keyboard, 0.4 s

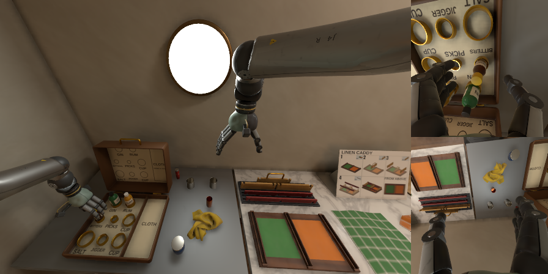R 123 308 401, 0 100 0, -100 0 6, 126, tips 0 -75 145, 23 74 147, 0 74 147, -23 74 147. L -571 690 382, 13 99 -2, -97 13 22, 96, tips 0 56 145, 23 -53 147, 0 -58 147, -23 -53 147. Base. Head 3 33. Camera 787, 0 54 84, 100 0 0

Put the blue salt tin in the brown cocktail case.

L> d66 r45 s19 e2 j1 x5 middle 0 4 0
